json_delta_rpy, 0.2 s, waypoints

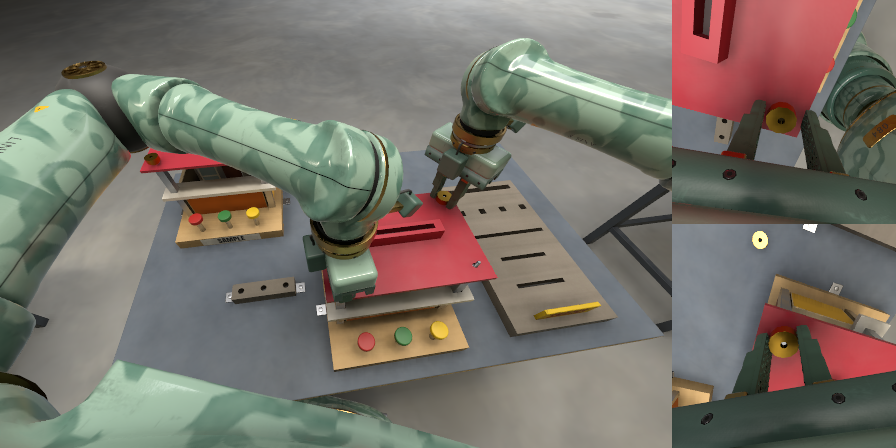R 513 -122 225, 0 0 -100, -63 -78 0, 26. L 307 38 226, 0 0 -100, -91 -41 0, 37. Base. Camera 147 14 583, 59 12 -80, 19 -98 0

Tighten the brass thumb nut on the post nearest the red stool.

{"right": {"position": {"x": 0.4, "y": -0.7, "z": -0.2}, "rotation": {"roll": -0.5, "pitch": -0.2, "yaw": -20.5}, "grip": 0.11}, "left": {"position": {"x": 1.2, "y": 0.2, "z": -0.4}, "rotation": {"roll": -0.5, "pitch": 0.0, "yaw": 20.0}}, "base": {"forward": 0.0, "left": 0.4, "turn_left": -0.1}}
